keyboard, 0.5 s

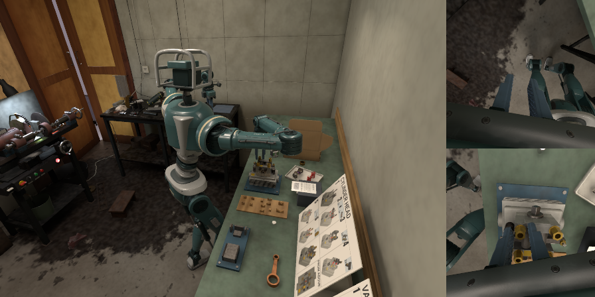R 157 729 1136, 0 100 -1, 100 0 0, 24. L -116 590 1535, 1 100 0, 44 0 -90, 24. Base. Camera 882, -3 51 86, 100 6 0

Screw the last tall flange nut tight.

R> q64
